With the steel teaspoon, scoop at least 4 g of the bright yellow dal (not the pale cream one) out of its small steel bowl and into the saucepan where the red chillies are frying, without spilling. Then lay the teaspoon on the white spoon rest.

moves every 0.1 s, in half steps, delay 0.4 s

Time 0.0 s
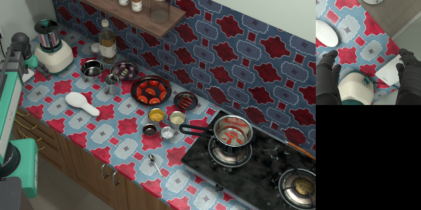C550 R346873613500600500401500485126t518426647i518574647m482574647r482426647e346811588

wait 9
Rt500501500i500499500m500499500r500501500
R506500500500504500500t500509500i500491500m500491500r500509500
R512500502502512500500t500512500i500488500m500488500r500512500
R522500504504520500500t500511500i500489500m500489500r500511500
R530500506506528500500t500508499i500490499m500490499r500510499
R542500506508540500500t500506500i500489500m500489500r500511500
R552500507508548502500t500505500i500489500m500489500r500511500
R560498505510554502500t500506500i500488500m500488500r500512500
R566498505512560502500t500507500i500489496m500489496r500511496
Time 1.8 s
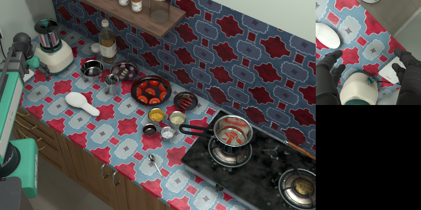C550 R349873614500600502400500494108t518438647i518562647m482562647r482438647e348811588

R568498503512562504500t500508500i500489492m500489492r500511492
R568498503512562504500t500508500i500487485m500487485r500513485
R570496499512562504500t500509496i500488487m500488487r500512487
R570496497512562504500t500509493i500489492m500489492r500511492
R570496495512560506500t500509489i500490497m500490497r500510497
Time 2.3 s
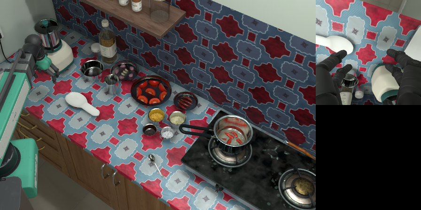C550 R364872616501599510409497541081t518448647i518545646m482545646r482455646e360811584

R570496495514560506500t500512487i500494499m500494499r500506499
R570494491514562506500t500511491i500495500m500495500r500505500
R570494489514562508500t500508495i500495500m500495500r500505500
R570494487516560508500t500506499
R570492485516560508500t500505500
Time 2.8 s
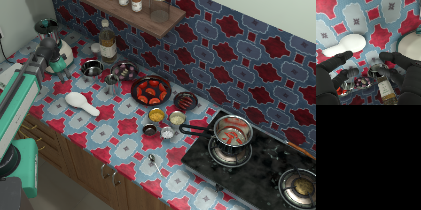C550 R384871616505598520448485584049t518462640i518527631m482527631r482473631e375811579

R568492483516560510500t500507500
R570492481516560510500t500504499i500497499m500497499r500503499
R570492479518558510500t500502500i500499500m500499500r500501500
R570490477518558510500t500501499i500496499m500496499r500503499
R570490475518560510500t500504498i500493497m500493497r500507497
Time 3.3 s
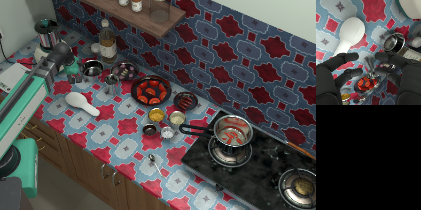C550 R404869613512595529506470595028t518476631i518520631m482520631r482480631e387811572

R568490473520560512500t500501500i500501500m500501500r500499500
R568490469522558512500r500497501
R568488467522558512500m500505502
R566488465522558512500
R566488463522556512500
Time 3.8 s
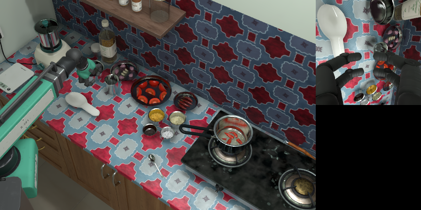C550 R424867607521591536559459569019t518481630i518516629m482516629r482484629e399811563

R566488461524556512500
R564488459526556514500
R562486457526556514500
R564486455528556512500
R562486453528554512500
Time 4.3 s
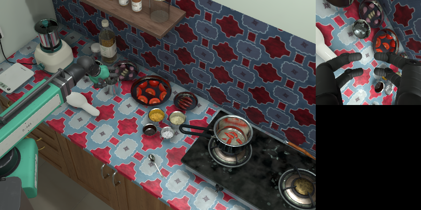C550 R443864598531586541590459517022t518481630i518519630m482519630r482481630e409811553

R560486451528554512500
R554486453528550512500
R548486456526544510500
R538488462522536508500
R530490472516528506500
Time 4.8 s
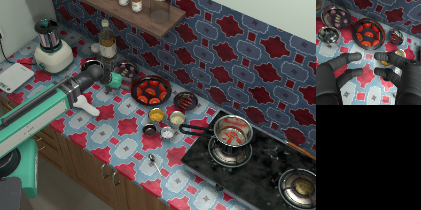C550 R461860586543579543588476459022t518481630i518519630m482519631r482481630e417811542

R520494480512520504500
R512496488508512502500
hold
hold
R500500500
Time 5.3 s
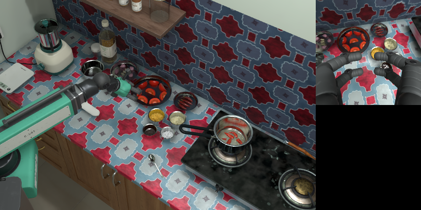C550 R474856575552574543566497425022t518481630i518519630m482519631r482481630e423811533

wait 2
R500506500e500506500
R500518500e500518500
R500532500e500532500
R500542500e500540502
R500552500e504542504
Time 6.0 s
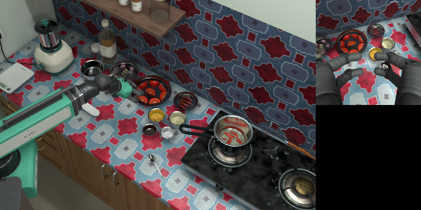C550 R475856573554573542562500422022t518481630i518519630m482519631r482481630e423811532

R500556500e506544506
R500554500e504542504
R500550500e500542502
R500550500e500542502
R500550500e500542500
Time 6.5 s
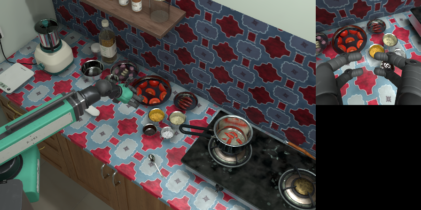C550 R475867573553574542562500422022t518481630i518519630m482519631r482481630e423820532

R500550500e500542500
R500550500e500542500
R500550500e500542502
R500548500e500542500
R500548500e500542500
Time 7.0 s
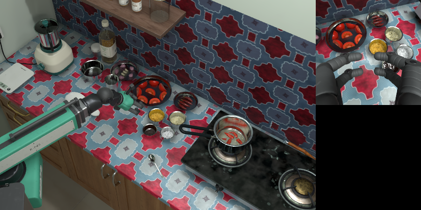C550 R475879573552574542562500422022t518481630i518519630m482519631r482481630e424833532

R500544500e498542498
R500532500e494538496
R500516500e496520498
hold
hold
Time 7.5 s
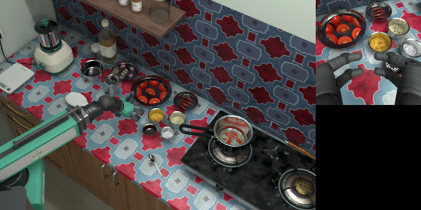C550 R475892573553574542562500422022t518481630i518519630m482519631r482481630e423845532

R508500504
R518502512
R532504522498502502500
R544506530
R556506537498500504500
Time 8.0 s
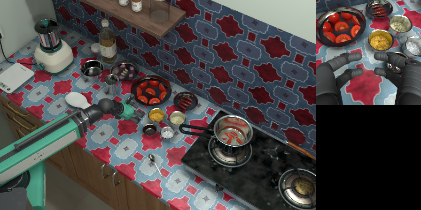C550 R476895573554573542562500422022t518481630i518519630m482519631r482481630e423850532

R558508539496500506500
R550516534492502508500
R536524526488502514500
R522528516486500520500
R510530506482500522500
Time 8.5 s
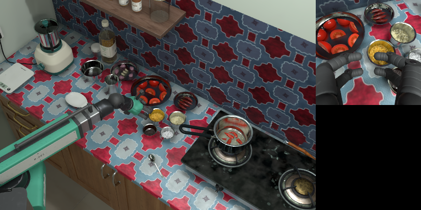C550 R487896581552575541561500421022t518481630i518519630m482519631r482481630e434850539

R502530500480500524500
R500530500482500524500
R500524500482500524500
R500520500484500522500
R500514500486500518500
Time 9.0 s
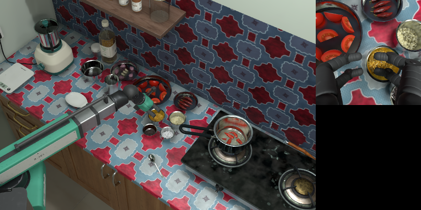C550 R494904586539588529561500421022t518481630i518519630m482519631r482481630e449850551

R500510500488500516500
R500506500490500512500
R500504500494500508500
hold
hold
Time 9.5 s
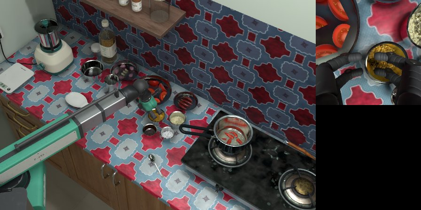C550 R493910585520597515561500421022t518481630i518519630m482519631r482481630e461850560

Rt500505500i500496500m500496500r500504500
R500500500t500506500m500495500r500505500
Ri500496500m500495500
Rt500503500i500496500m500495500r500505500
Rt500502500i500496500m500495500r500505500
Rt500503500i500496500m500495500r500505500
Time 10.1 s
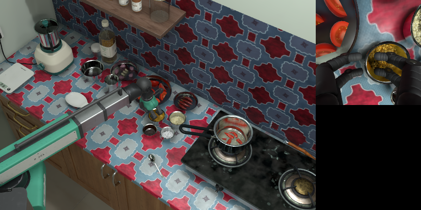C550 R493910585515598512561500421020t518482630i518518630m482519631r482482630e464850563

Rt500503500i500496500m500495500r500505500
Rt500499500i500501500m500499500r500505500
Rr500505500
Rt500502499i500497499m500496498r500502499
Rt500506497i500492496m500491495r500506495
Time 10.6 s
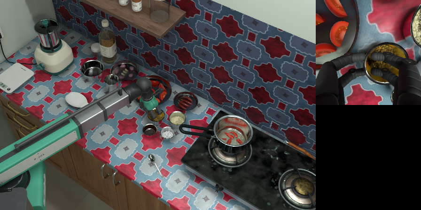C550 R493910585515598512561500421009t518488631i518512630m482511631r482489630e464850563

Rt500509495i500487493m500487492r500510492
Rm500486492r500512492
Rm500487492r500513492
Ri500489495r500512493
hold
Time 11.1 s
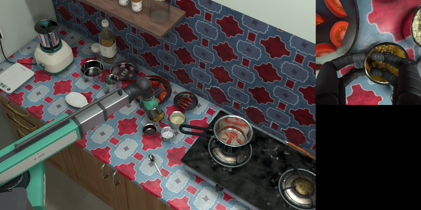C550 R493910585515598512561500421007t518488631i518512630m482510631r482492631e464850563

hold
hold
R500498500502498498500
R500496502506498494500
R500492502512500486500
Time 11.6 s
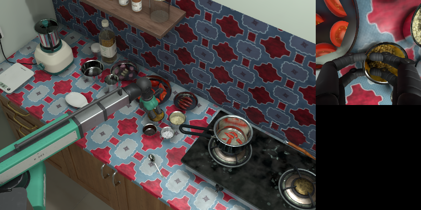C550 R493910585515598511561500421004t518490631i518510629m482510631r482491630e464850563

R502488500516500480500
R500480500520500476500
R500472500522500472500
R500466498522500470500
R500462500522500472500
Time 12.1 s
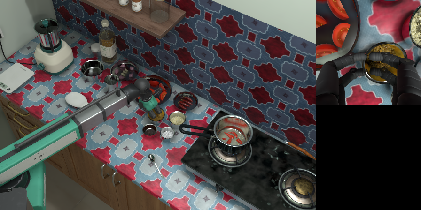C550 R493909586520597516561500421003t518490630i518509629m482510631r482491630e461850560

R500458500524500472500
R498452500524500470500
R498448500522500470500
R500446500522500470500
R500442500522500472500
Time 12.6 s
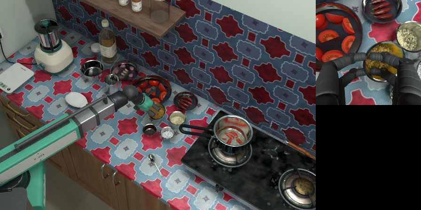C550 R494901586544583534561500421002t518491630i518509629m482510631r482491630e448850550

R500440500524500472500
R500436500524500470500
R500434498522500470500
R500438498520500474500
R500446500516500478500t500505497i500490494m500486491
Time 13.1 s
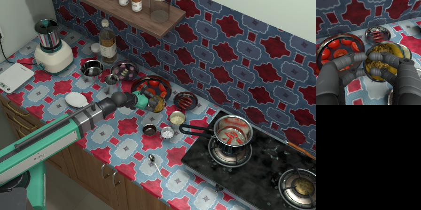C550 R495886587564559550561500421002t518491630i518509629m482510631r482491630e436850541

R498460500512500484500
R498474500508500490500t500507495i500489494m500485491r500514492
R500486498
R500496500
R500506500498500502500
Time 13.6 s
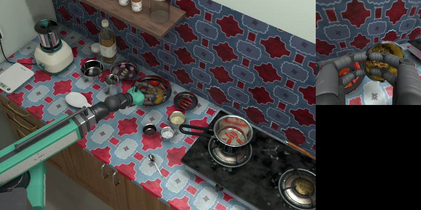C550 R495869587575530559561500421002t518491630i518509629m482510631r482491630e429850535

R502518500494500506500
R502532500490500512500
R500546502486500518500
R500556502482500524500
R500562500480500526500
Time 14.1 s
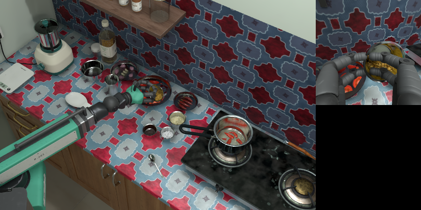C550 R495866587576526559561500421002t519491630i518509629m482510631r482491630e428850535

R500564500478500528500
R500562500478500528500
R500558500478500528500
R500556500478500528500
R500552500478500528500
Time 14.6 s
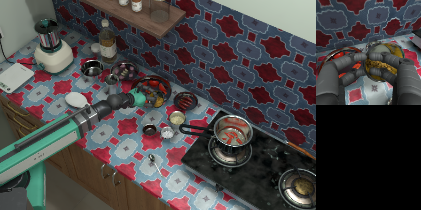C550 R495879587569547554561500421002t519491630i518509629m482510631r482491630e432850538

R500548500478500528500
R500544500478500528500
R500540500478500528500
R500536500478500526500
R500530500480500526500
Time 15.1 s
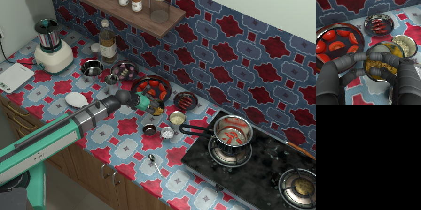C550 R494896586553574541561500421002t519491630i518509629m482510632r482491630e442850546

R500524500482500524500
R500518500482500522500
R500512500486500518500
R500508500490500514500
R500506498492500510500
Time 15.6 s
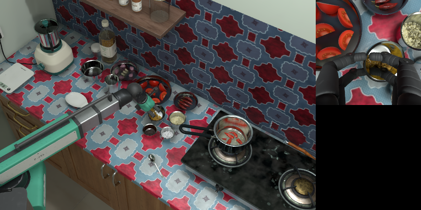C550 R494907586531592524561500421002t519491630i518509629m482510632r482491630e455850555

R500504500494500506500t500508495i500490495r500514492
Rt500504496i500495497m500491494r500509494
Rt500497500i500504501m500502498r500499498
Rt500492500i500510502m500509499r500491499
Rt500491500i500512502m500510500r500490500
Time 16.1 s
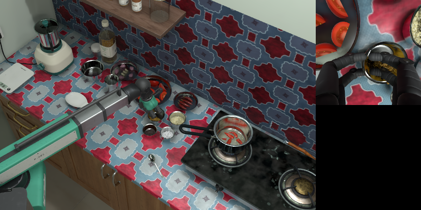C550 R493910585516598512561500421002t519490630i518508628m482509631r482490631e464850562

Ri500509502m500509501r500491501
Rt500498500i500504501m500504501r500496501
hold
hold
hold
